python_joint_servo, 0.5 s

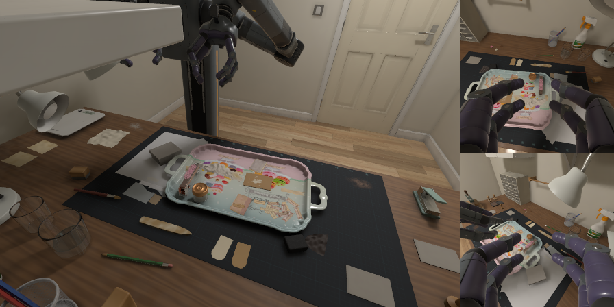R joints 56 14 -43 106 -138 72 -74, 633 207 350, 59 63 -50, 73 -68 0, 56, tips 22 -37 176, 22 37 176, -22 37 176, -22 -37 176. L joints -4 68 30 121 -117 82 -64, 606 414 309, 70 8 -71, 13 -99 2, 48, tips 22 34 176, 22 -33 176, -22 -33 176, -22 33 176. Torso joints 555. Camera 1192 692 506, -76 -27 -59, -35 94 3
right.servo_j([0.985, 0.238, -0.757, 1.842, -2.409, 1.262, -1.292])
right.gripper.move(0.056)
right.move_thumb(0.022, -0.037, 0.176)
right.move_index(0.022, 0.037, 0.176)
right.move_middle(-0.022, 0.037, 0.176)
right.move_ring(-0.022, -0.037, 0.176)
left.servo_j([-0.074, 1.195, 0.520, 2.117, -2.046, 1.428, -1.119])
left.gripper.move(0.048)
left.move_thumb(0.022, 0.034, 0.176)
left.move_index(0.022, -0.033, 0.176)
left.move_middle(-0.022, -0.033, 0.176)
left.move_ring(-0.022, 0.033, 0.176)
torso.move(0.555)

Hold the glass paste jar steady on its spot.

right.servo_j([0.984, 0.239, -0.757, 1.843, -2.409, 1.262, -1.292])
right.move_index(0.022, 0.038, 0.176)
right.move_middle(-0.022, 0.038, 0.176)
right.move_ring(-0.022, -0.038, 0.176)
left.servo_j([0.109, 1.380, 0.260, 2.017, -1.987, 1.247, -1.048])
